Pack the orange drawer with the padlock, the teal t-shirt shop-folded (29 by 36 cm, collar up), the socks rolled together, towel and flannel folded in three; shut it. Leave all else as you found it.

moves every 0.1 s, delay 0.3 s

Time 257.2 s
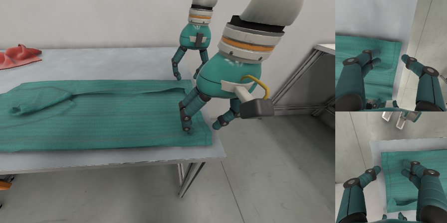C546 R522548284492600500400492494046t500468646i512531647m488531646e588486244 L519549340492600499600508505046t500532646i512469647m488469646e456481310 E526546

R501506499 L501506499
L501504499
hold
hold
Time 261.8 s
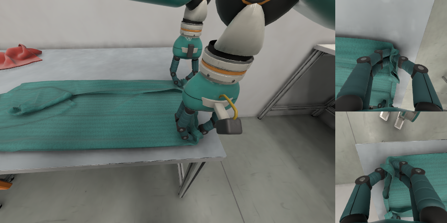C546 R516554283492600500401492494003t500487647i512507648m488507647e585490245 L514554340492600500600508505004t500514646i512493648m488492647e451484310 E526546

Rt500525488i500483492m500485492 Lt500471483i500522488m500522488
Rt500531482i500478487m500479488 Lm500521489
Ri500478488m500479489 Li500521489
hold
hold
Rt500528483
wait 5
R501501500 L499501500
R501498500 L499498500
R500494500500501499500 L499493500500500499500
R499489500 L499488500
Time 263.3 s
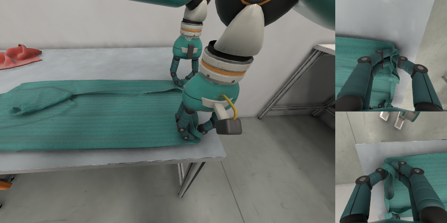C546 R516554283492600500401492494000t500490646i512505646m488505646e584490245 L514554339492600499600508505001t500512646i512494646m488494646e450484310 E526546

R499486499500500499500 L499486500500500499500
R499486499 L499486500500500499500
R499486500499500498500 L499486499500500499500
R500486500 L498486500
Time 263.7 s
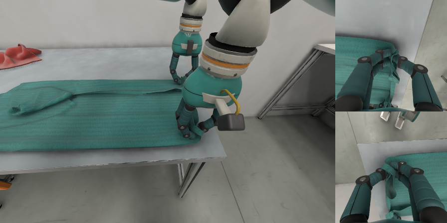C546 R516550283493600500400493495000t500491645i512504646m488505646e584487246 L513550339493600500600507505001t500512646i512494646m488494646e448482311 E526546

R499486500500500499500 L498486500500500499500
R499486499500500499500 L499485500
R499486499 L499485500500500499500
R499486500500500499500 L498486500
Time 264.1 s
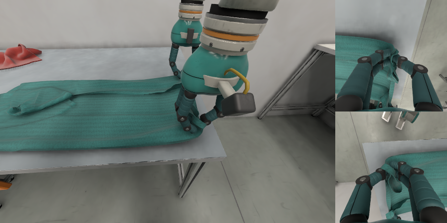C546 R516543283495600500400495495000t500491645i512504646m488505646e584484248 L513543339495600500600505505001t500512646i512494646m488494646e446479312 E526546

R499487500 L498487499500500499500
R499488499499500499500 L499488500
R500491499 L499491500
R500494500500500499500 L500494500
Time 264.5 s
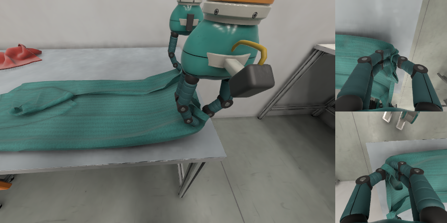C546 R516537283496600500400496495000t500491645i512504646m488505646e584480249 L512537339496600500600504505001t500512646i512494646m488494646e444475313 E526546

L500497500
R499499500
hold
hold
